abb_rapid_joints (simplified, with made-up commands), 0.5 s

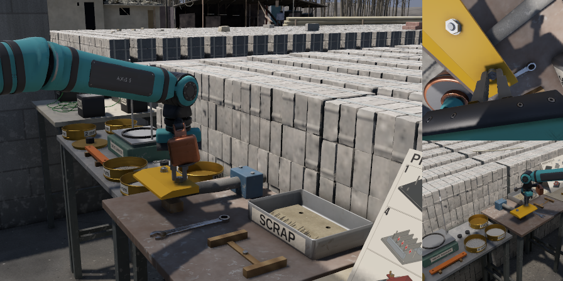R joints -24 7 97 0 76 133, 667 268 112, 0 0 -100, 94 -33 0, 16. Camera 252 -833 511, 40 88 -25, 91 -42 -1
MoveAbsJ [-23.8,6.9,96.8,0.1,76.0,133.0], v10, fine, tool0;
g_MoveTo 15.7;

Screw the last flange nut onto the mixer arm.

MoveAbsJ [-23.8,7.0,96.7,0.0,76.1,151.9], v10, fine, tool0;
g_MoveTo 27.7;
